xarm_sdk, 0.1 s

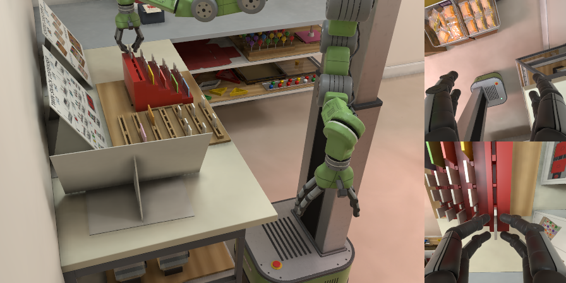R 585 -465 1034, 0 0 -100, 100 0 0, 16, tips 19 -16 147, 18 16 146, -18 16 146, -18 -16 146. L 244 506 971, 0 0 -100, 95 -32 0, 126, tips 18 74 147, 18 -74 147, -18 -74 147, -18 74 147. Base. Camera 840 1282 1872, -26 -76 -60, -95 32 2
right.set_servo_cartesian([584.8, -464.9, 1034.3, 179.9, -0.1, 90.1])
right.set_gripper_position(107)
right.move_thumb(18.6, -15.9, 146.6)
right.move_index(18.4, 16.0, 146.4)
right.move_middle(-18.4, 16.5, 146.5)
right.move_ring(-18.4, -16.2, 146.4)
left.set_servo_cartesian([244.2, 505.9, 971.3, 179.9, -0.2, 71.3])
left.set_gripper_position(850)
left.move_thumb(18.4, 74.0, 146.6)
left.move_index(18.4, -74.1, 146.5)
left.move_middle(-18.4, -74.1, 146.5)
left.move_ring(-18.4, 74.1, 146.5)
base.move(0.0, 0.0, 0.0)

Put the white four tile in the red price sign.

right.set_servo_cartesian([584.8, -464.5, 1048.1, 179.9, -0.1, 90.1])
right.set_gripper_position(106)
right.move_thumb(18.6, -15.5, 146.7)
right.move_index(18.4, 16.3, 146.2)
right.move_middle(-18.4, 16.7, 146.2)
right.move_ring(-18.4, -16.7, 146.0)
left.set_servo_cartesian([244.4, 505.8, 971.4, 179.9, -0.2, 71.3])
base.move(0.1, 0.1, 0.0)
